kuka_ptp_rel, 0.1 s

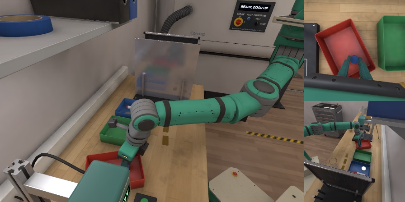R joints -110 83 81 42 -87 -78 33, 111 836 28, 21 15 -97, 59 -81 0, 31. Camera -270 986 588, 70 -46 -55, -53 -85 4

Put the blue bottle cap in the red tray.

PTP_REL {A1 0.00, A2 -0.08, A3 0.00, A4 0.02, A5 0.06, A6 0.06, A7 -0.02}
GRIP(45.7)
